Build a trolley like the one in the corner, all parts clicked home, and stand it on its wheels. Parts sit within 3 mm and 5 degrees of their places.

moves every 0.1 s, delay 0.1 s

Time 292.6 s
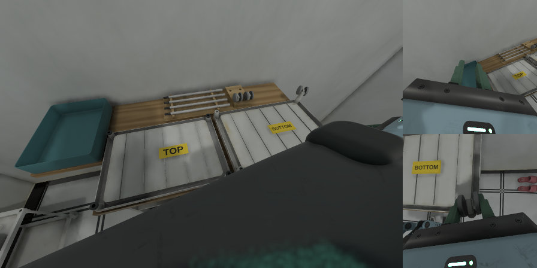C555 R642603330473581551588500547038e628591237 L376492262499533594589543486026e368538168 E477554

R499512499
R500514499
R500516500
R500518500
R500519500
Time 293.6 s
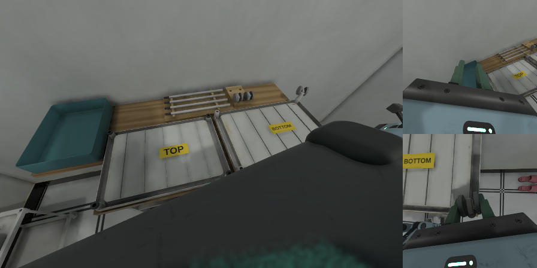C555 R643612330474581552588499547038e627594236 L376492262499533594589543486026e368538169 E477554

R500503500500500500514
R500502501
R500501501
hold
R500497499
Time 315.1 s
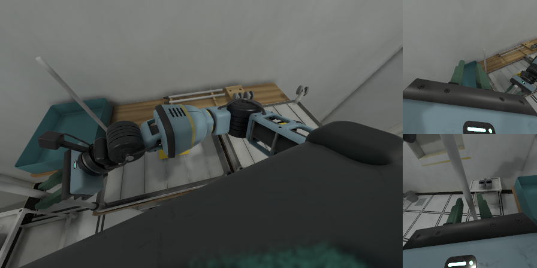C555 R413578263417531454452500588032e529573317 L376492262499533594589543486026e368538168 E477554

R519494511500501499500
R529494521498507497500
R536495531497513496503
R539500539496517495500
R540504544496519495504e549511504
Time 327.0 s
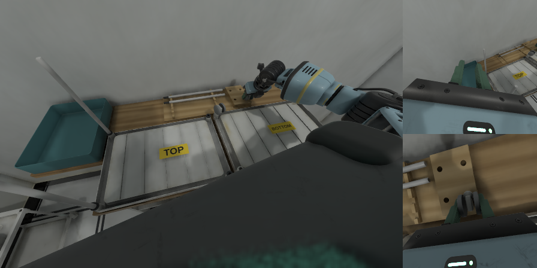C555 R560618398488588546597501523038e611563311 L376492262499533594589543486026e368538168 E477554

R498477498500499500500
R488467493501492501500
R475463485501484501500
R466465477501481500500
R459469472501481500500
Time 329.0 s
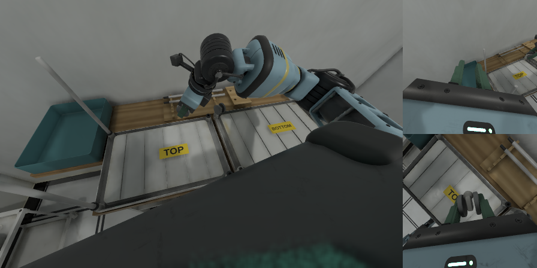C555 R480582331455588516529498596038e580558326 L376492262499533594589543486026e368537168 E477554

R456501457499486500500
R457502458499485500500
R458504457499485499500
R459505456499484499500
R461506457499483499500
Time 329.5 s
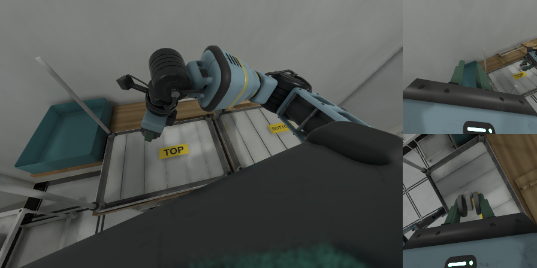C555 R457584307454589502502499600038e554559328 L376492262499533594589543486026e368537168 E477554

R470505466499484500500
R481504477499487500500
R491502489499492500500
R497501497
hold
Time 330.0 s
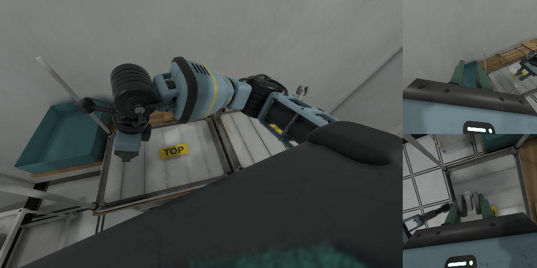C555 R445586293456589490479500598038e538560325 L376492262499533594589543486026e368537168 E477554

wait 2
B500498498
B500494495
B499489490
B499485486
B499481483
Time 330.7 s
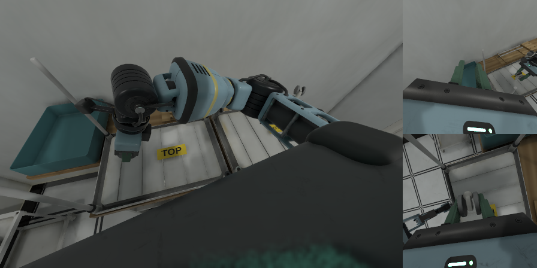C555 R446586294456589490479500598038e539561325 L376492262499533594589543486026e368538168 E477554

B498478480
B498474477
B498471474
B498469471
B497467469
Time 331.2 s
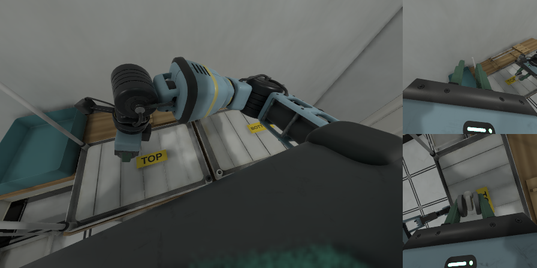C555 R446586294456589490479500598038e539561325 L376492262499533594589543486026e368537168 E477554

B497465468
B497463467
B497462466
B497462466
B497462466
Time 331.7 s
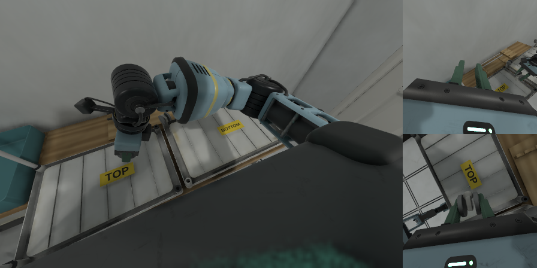C555 R445586293456589490479501598038e538561325 L376492262499533594589543486026e368537168 E477554

B497464466
B497465467
B497466469
B497468471
B497471473
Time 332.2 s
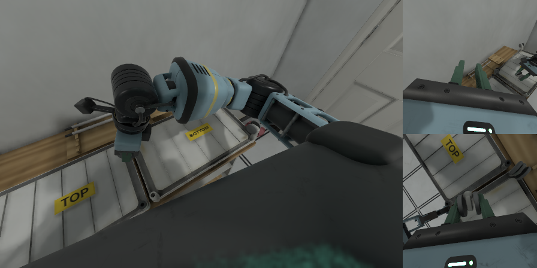C555 R445586293456589490479501598038e538561325 L376492262499533594589543486026e368537168 E477554

B498474476
B499477479
B499480482
B499484486
B499489490
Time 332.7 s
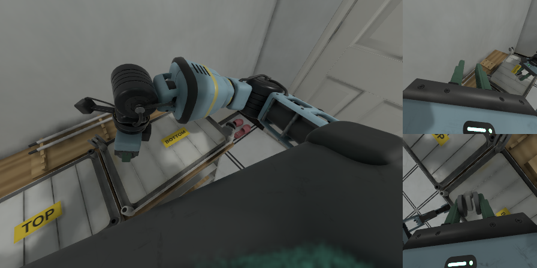C555 R445586293456589490479501598038e538561324 L376492262499533594589543486026e368537168 E477554

B499493493
hold
hold
hold
E507500
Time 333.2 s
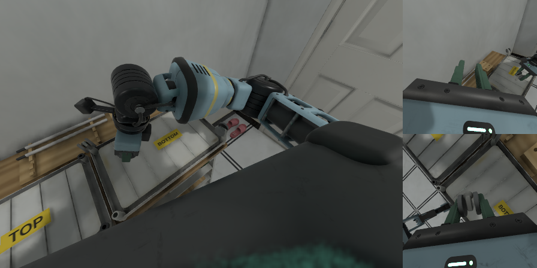C555 R445586293456589490479500598038e538561325 L376492262499533594589543486026e368537168 E477554

E529500
E561500
E593500
E613500
E615500
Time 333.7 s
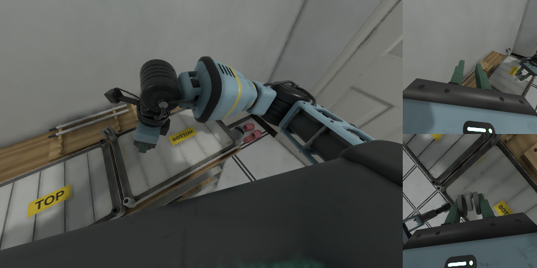C555 R460586303454589500500500600038e557561315 L385492287518533593584543468026e357537197 E489554

E599500
E567500
hold
hold
hold
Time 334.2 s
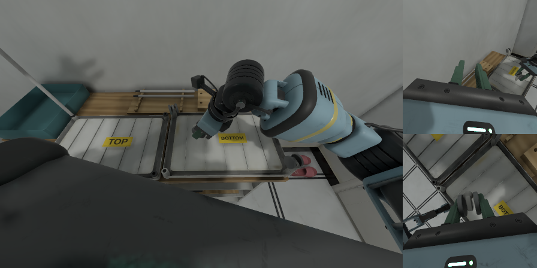C555 R497586314459589520546500589038e589561279 L424492333559533574560543433026e358537265 E516554

hold
hold
hold
R490503492500494500500
R478508483500487500500
R464512474500481499500
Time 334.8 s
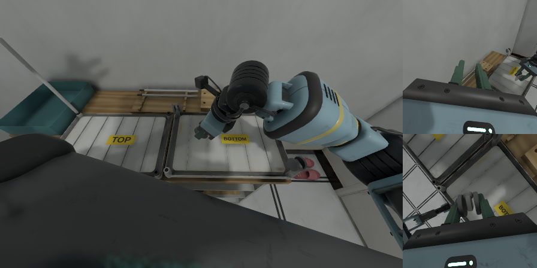C555 R497586313459589520544501590038e589561278 L425492334560533573559543432026e358537268 E517554

R455514468500479499500
R451516466500478500500
R454518468500479500500
R468520477500483500500
R483519487500489500500
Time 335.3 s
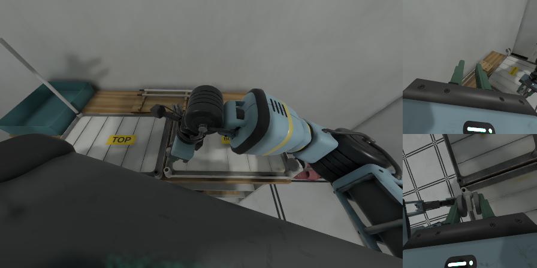C555 R475595296456590503508500600038e572565282 L425492334560533573559543432026e358537268 E517554

R494512495499495501500
hold
R501500501500500500500
hold
hold
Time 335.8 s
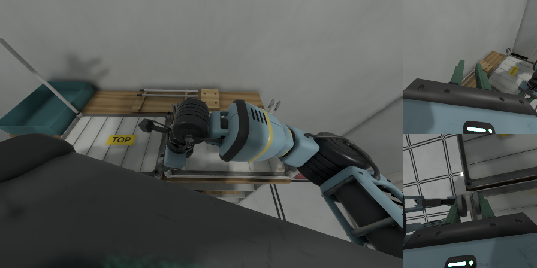C555 R470600293455589498497501600038e569568282 L425492334560533573559543432026e358537268 E517554

R500506500
R500512500
R500514500
R500513500
R500512500
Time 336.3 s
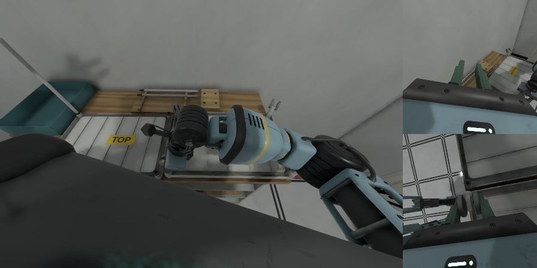C555 R470605293455589498497501600038e569570281 L425492334560533573559543432026e358537268 E517554

R500512500
R500514500
R500516500
R500518500
R500519500
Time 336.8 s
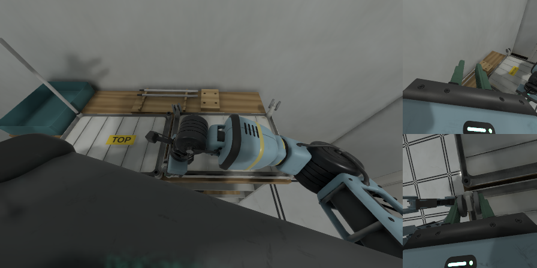C555 R470612293455589498497501600038e569574279 L425492334560533573559543432026e358537268 E517554

R501517500
R501517500
hold
hold
R500509500500500499500 L503512506498499502500
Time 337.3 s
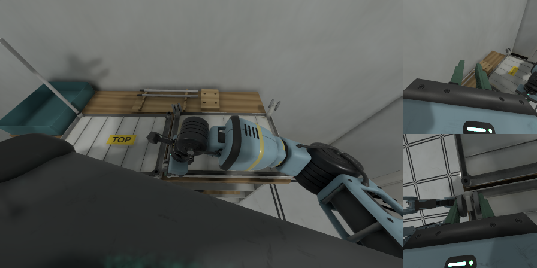C555 R470613293454589499497500600038e569575279 L425492335560533573559543432026e358538268 E517554

R500502500500500500514 L507527512497498503500
R500501500 L512541518496497502500
R500499500 L516550522496497501500
R502489500 L518554524496497501500
R505479500 L517556525496497501500
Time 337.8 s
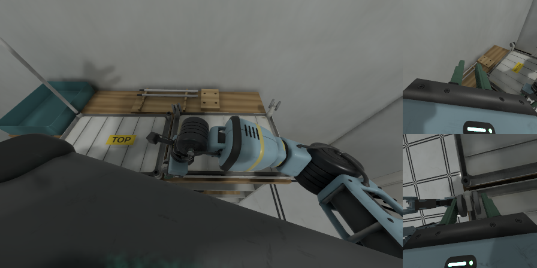C555 R470612293454589499497500600052e570575279 L431511343556539573561541432026e361548274 E517554

R507472501 L516555525496498502500
R510468501500501499500 L516556526495499503500
R520470505498507497500 L515555527495499505500
R531476509497513496500 L514555528495499506500
R545485512496517494500 L513555529495500508500e513514514
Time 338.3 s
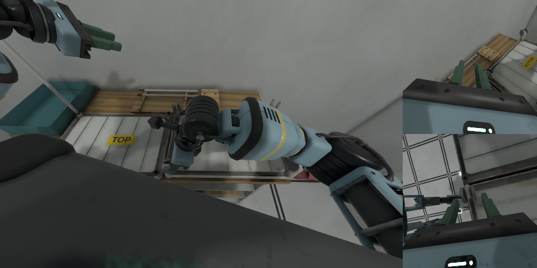C555 R478597294457590501504501600052e573567281 L440541357551549571560538430026e365561278 E517554

R555493513495519492500 L513555529495501510500e519519519
R559498511495519491500 L512555530494502512500e523520522
R559500509497518492500 L510554530493502513500
R560502506499517493500 L509555531493503516500
R561502504500517495500 L507554532493504519500
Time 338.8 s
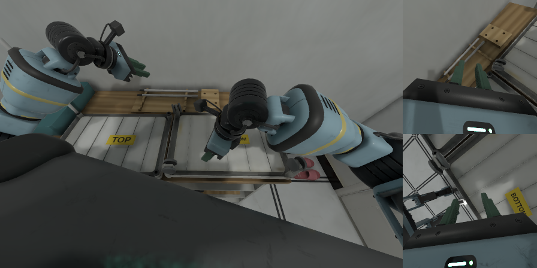C555 R507594300471595507538505592052e592561276 L446571374541566563550541424026e376570288 E517554

R561502501501517496500 L505553533492505522500
R559502499502517497500 L502551534492506525500
R559502497503518498500 L499547533492506527500
R559501495504518499500 L496542531492506528500
R559501492505519500500 L493538529493506528500
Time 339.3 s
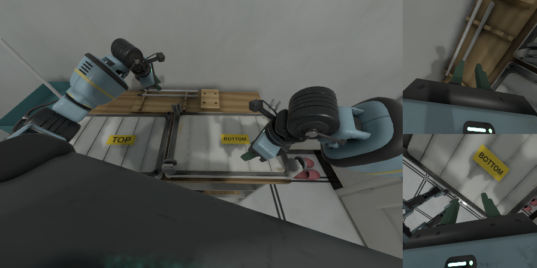C555 R540595300480596519567499575052e616560260 L447599392511587548521545413026e395573304 E517554

R557501490506519501500 L491535526494505526500
R557501488507520503500 L491531520495504520500
R555502486507520505500 L492524514497502512500
R553503485508522506500e524487430 L494514507
R547505486508522507500 L498505502500500501500
